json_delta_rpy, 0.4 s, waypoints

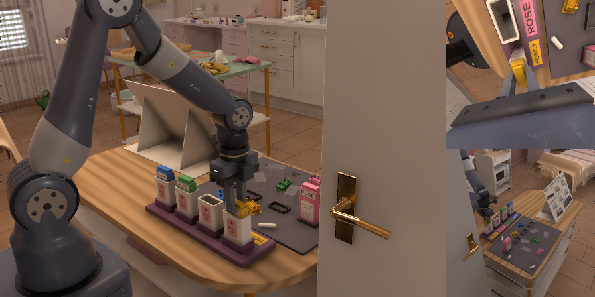R 432 -138 130, 0 0 -100, 100 -9 0, 23. Base. Camera -258 -742 647, 68 63 -38, 66 -75 -5

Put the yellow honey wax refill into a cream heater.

{"arm": {"position": {"x": -0.1, "y": -0.3, "z": -0.4}, "rotation": {"roll": -0.1, "pitch": 0.1, "yaw": 0.0}, "grip": 0.33}, "base": {"forward": 0.0, "left": 0.1, "turn_left": 0.0}}
